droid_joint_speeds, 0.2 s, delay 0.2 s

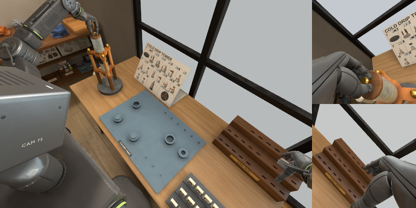R joints 131 80 -119 98 -93 65 -162, 519 -441 335, 0 0 -100, 100 0 0, 81, tips 13 -10 103, 18 89 104, 3 90 105, -11 90 102, -24 88 86. L joints 135 70 -116 63 91 -74 6, 535 578 424, 0 0 -100, -96 -28 0, 8, tips 12 -28 104, 20 -47 105, 4 -50 105, -9 -36 47, -18 -35 43. Torso joints 754. Base. Camera 141 -205 820, 48 39 -78, 66 -75 3

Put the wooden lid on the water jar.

[0.00, 0.00, 0.00, 0.00, 0.00, 0.00, 0.00, 0.00, 0.000, 0.000, 0.000, 0.000, 0.000, 0.000, 0.000, 0.000, 0.000, 0.000, 0.000, 0.000, 0.000, 0.000, 0.000, 0.00, -0.02, 0.01, -0.04, 0.01, -0.02, -0.02, 1.00, 0.000, 0.000, 0.000, 0.000, 0.000, 0.000, 0.000, 0.000, 0.000, 0.000, 0.000, 0.000, 0.000, 0.000, 0.000, 0.000, 0.000, 0.000, 0.00]
